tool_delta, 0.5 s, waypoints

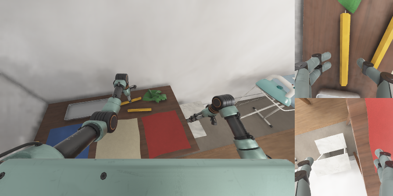R 389 648 270, 0 100 0, -100 0 0, 126, tips 0 -75 146, 12 74 147, -12 74 147. L -146 701 486, 7 100 2, 33 -1 -94, 55, tips 0 37 146, 12 -35 146, -12 -35 146. Base. Head 0 55. Camera 1560, 1 82 57, 100 -1 0

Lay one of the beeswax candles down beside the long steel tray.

R500500500 L500500543500500500499t500500500i500500500m500500500 B500500500 E500500
